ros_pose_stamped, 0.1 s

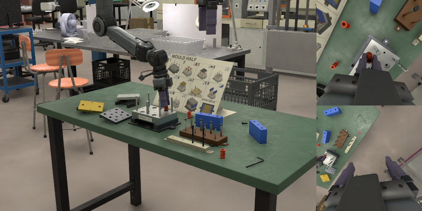R 342 -472 478, 0 0 -100, 0 -100 0, 94. L 271 29 95, 14 -7 -99, -45 -89 0, 19. Base. Camera 49 -1745 622, 10 95 -29, 99 -11 -2
right_pose: {position: {x: 0.3422, y: -0.4722, z: 0.4784}, orientation: {x: 1.000, y: 0.000, z: 0.000, w: 0.000}}
right_gripper: {position: 0.0940}
left_pose: {position: {x: 0.2712, y: 0.0290, z: 0.0950}, orientation: {x: 0.970, y: -0.228, z: 0.078, w: 0.018}}
left_gripper: {position: 0.0188}
base: {forward: 0.0000, left: 0.0000, turn_left: 0.000}

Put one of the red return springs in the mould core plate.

right_pose: {position: {x: 0.3424, y: -0.4724, z: 0.4782}, orientation: {x: 1.000, y: 0.000, z: 0.000, w: 0.000}}
left_pose: {position: {x: 0.2712, y: 0.0290, z: 0.0930}, orientation: {x: 0.970, y: -0.228, z: 0.078, w: 0.018}}
left_gripper: {position: 0.0101}
base: {forward: -0.0001, left: -0.0001, turn_left: 0.000}
